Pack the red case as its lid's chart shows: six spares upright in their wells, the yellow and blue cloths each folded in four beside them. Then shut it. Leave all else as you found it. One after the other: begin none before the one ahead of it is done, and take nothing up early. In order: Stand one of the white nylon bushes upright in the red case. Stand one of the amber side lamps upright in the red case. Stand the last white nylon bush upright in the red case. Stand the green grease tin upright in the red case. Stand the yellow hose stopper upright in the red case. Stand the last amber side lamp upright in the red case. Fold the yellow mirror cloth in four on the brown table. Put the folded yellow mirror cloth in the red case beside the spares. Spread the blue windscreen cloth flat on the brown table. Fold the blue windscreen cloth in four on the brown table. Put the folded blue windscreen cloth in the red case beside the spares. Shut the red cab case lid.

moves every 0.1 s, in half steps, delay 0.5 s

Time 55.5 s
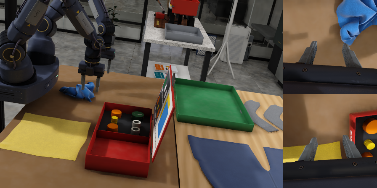C523 R460661605500600500600500490054e422542573 L467662672500600500401500511055e430545709

hold
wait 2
B499498500
B497491500
B494482500
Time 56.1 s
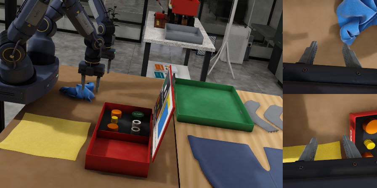C523 R460661605500600500599500490054e422542573 L467662672499600500401499511055e430545709

B491472500
B488462500
B486455501
B484448501
B482443500
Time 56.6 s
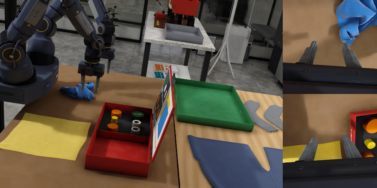C523 R460661604500600500599500490054e422542571 L467662671499600500401499511055e429545708

R498500501 B480437500
B480436501
B480436501
B479435500
